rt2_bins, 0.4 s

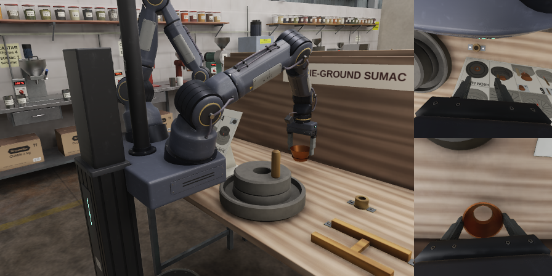R 592 -171 97, 1 0 -100, -9 100 0, 86. L 271 59 191, 0 0 -100, 0 100 0, 52. Base. Camera -425 -869 521, 58 76 -29, 79 -62 -4

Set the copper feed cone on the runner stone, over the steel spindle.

0 79 118 178 127 128 172 65 128 128 128 128 128 128 134 128 128 128
